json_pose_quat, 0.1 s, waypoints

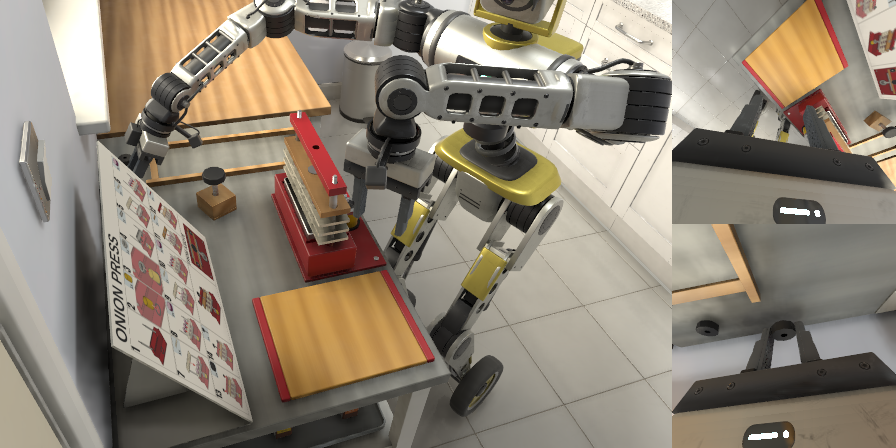R 630 -456 57, 47 -18 -86, 36 93 0, 31. L 509 123 272, 0 0 -100, 28 -96 0, 57. Base. Camera 990 495 801, -54 -51 -67, -73 68 6
{"right": {"position": [0.630, -0.456, 0.057], "rotation": [0.256, 0.176, 0.949, -0.047], "gripper": 0.031}, "left": {"position": [0.509, 0.123, 0.272], "rotation": [0.002, 0.990, 0.140, -0.002], "gripper": 0.057}, "base": [0.000, 0.000, 0.000]}

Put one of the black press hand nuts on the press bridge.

{"right": {"position": [0.600, -0.386, 0.098], "rotation": [0.255, 0.085, 0.963, -0.023], "gripper": 0.025}, "left": {"position": [0.509, 0.124, 0.272], "rotation": [-0.001, 0.990, 0.140, 0.000]}, "base": [0.000, 0.000, 0.001]}
